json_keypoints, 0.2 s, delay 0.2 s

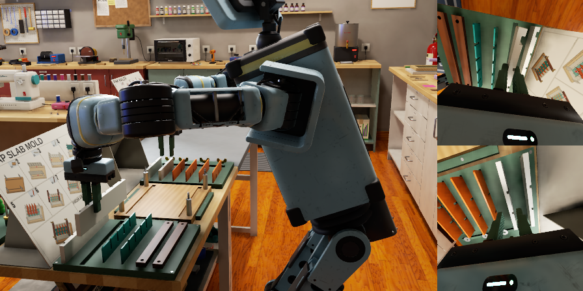R 495 -297 77, 1 1 -100, 100 -1 1, 26. L 494 311 113, 0 0 -100, 100 -6 0, 11. Base. Camera -27 1306 555, 19 -95 -26, -98 -19 -2
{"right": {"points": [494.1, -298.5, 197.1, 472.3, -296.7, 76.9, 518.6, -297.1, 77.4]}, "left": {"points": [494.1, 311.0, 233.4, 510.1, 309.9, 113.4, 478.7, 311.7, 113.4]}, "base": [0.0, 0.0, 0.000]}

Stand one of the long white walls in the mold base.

{"right": {"points": [494.3, -298.6, 197.0, 472.5, -296.8, 76.8, 518.7, -297.3, 77.3]}, "left": {"points": [495.7, 253.3, 252.1, 504.2, 247.4, 132.2, 486.8, 257.1, 132.1]}}
